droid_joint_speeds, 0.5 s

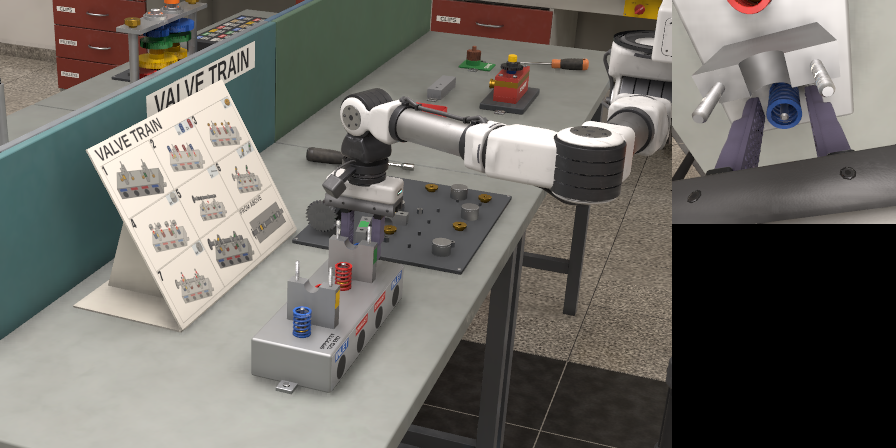R joints -88 93 91 114 -92 -88 66, 625 231 950, 0 -1 -100, 100 -3 0, 35. Torso joints 689. Base. Camera 146 1753 1671, 30 -87 -39, -94 -34 3

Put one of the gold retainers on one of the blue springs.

[0.01, 0.04, -0.07, 0.01, -0.06, -0.05, -0.02, 0.68, 0.000, 0.000, 0.000, 0.000]
